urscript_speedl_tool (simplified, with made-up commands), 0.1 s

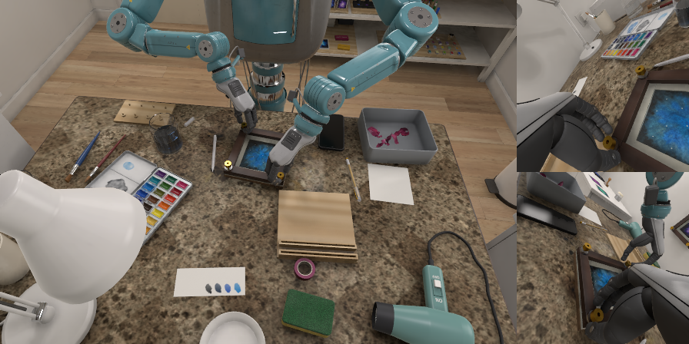R -42 625 648, 0 100 0, 59 0 -81, 24, tips 15 27 124, 24 67 126, 7 67 126. L 56 624 468, 0 100 0, 70 0 72, 24, tips 15 -27 125, 24 -66 125, 6 -66 125. Base. Camera 672, 0 80 60, 100 0 0

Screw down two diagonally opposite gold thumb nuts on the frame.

right: speedl(in_tool([0.000, 0.000, 0.000, 0.00, 0.00, 0.04]), a=5)
right: rq_move(196)
right: set_thumb([0.008, 0.024, -0.001])
right: set_index([-0.005, -0.026, 0.004])
right: set_middle([0.000, -0.030, -0.002])
left: speedl(in_tool([0.001, -0.005, 0.000, 0.00, 0.00, 0.04]), a=5)
left: rq_move(197)
left: set_thumb([-0.001, -0.030, 0.000])
left: set_index([0.002, 0.026, 0.000])
left: set_middle([0.005, 0.020, 0.000])
set_base([0.000, 0.000, 0.00])
